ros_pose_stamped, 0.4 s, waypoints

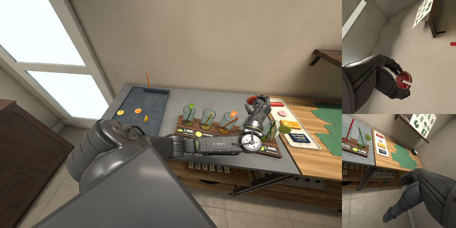R 388 -391 1209, 0 0 -100, 100 0 0, 81, tips 13 -10 103, 18 89 104, 3 90 105, -11 90 102, -24 88 86. L 634 111 1141, 67 74 -8, -50 37 -78, 43, tips 12 -10 104, 20 -65 106, 5 -65 106, -8 -34 53, -18 -33 48. Base. Head 50 48. Camera 104 58 1486, 43 51 -74, 76 -64 0
right_pose: {position: {x: 0.3880, y: -0.3914, z: 1.2091}, orientation: {x: -0.707, y: -0.707, z: 0.000, w: 0.001}}
right_gripper: {position: 0.0806}
right_thumb: {thumb_x: 0.0125, thumb_y: -0.0104, thumb_z: 0.1033}
right_index: {index_x: 0.0178, index_y: 0.0890, index_z: 0.1043}
right_middle: {middle_x: 0.0033, middle_y: 0.0896, middle_z: 0.1053}
right_ring: {ring_x: -0.0105, ring_y: 0.0899, ring_z: 0.1022}
right_little: {little_x: -0.0237, little_y: 0.0878, little_z: 0.0858}
left_pose: {position: {x: 0.6337, y: 0.1113, z: 1.1407}, orientation: {x: -0.560, y: 0.475, z: -0.022, w: 0.679}}
left_gripper: {position: 0.0431}
left_thumb: {thumb_x: 0.0125, thumb_y: -0.0095, thumb_z: 0.1045}
left_index: {index_x: 0.0198, index_y: -0.0652, index_z: 0.1058}
left_middle: {middle_x: 0.0053, middle_y: -0.0653, middle_z: 0.1055}
left_ring: {ring_x: -0.0083, ring_y: -0.0339, ring_z: 0.0527}
left_little: {little_x: -0.0183, little_y: -0.0329, little_z: 0.0476}
base: {forward: 0.0000, left: 0.0000, turn_left: 0.000}
head: {pan: 0.870, tilt: 0.839}

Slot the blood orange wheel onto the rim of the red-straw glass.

right_pose: {position: {x: 0.3877, y: -0.3914, z: 1.2092}, orientation: {x: -0.707, y: -0.707, z: 0.000, w: 0.001}}
left_pose: {position: {x: 0.6572, y: 0.0799, z: 1.0546}, orientation: {x: -0.537, y: 0.458, z: -0.025, w: 0.708}}
left_gripper: {position: 0.0289}
left_thumb: {thumb_x: 0.0125, thumb_y: -0.0120, thumb_z: 0.1048}
left_index: {index_x: 0.0195, index_y: -0.0637, index_z: 0.1057}
left_middle: {middle_x: 0.0053, middle_y: -0.0643, middle_z: 0.1053}
left_ring: {ring_x: -0.0089, ring_y: -0.0340, ring_z: 0.0534}
left_little: {little_x: -0.0181, little_y: -0.0329, little_z: 0.0475}
base: {forward: 0.0002, left: 0.0000, turn_left: 0.000}
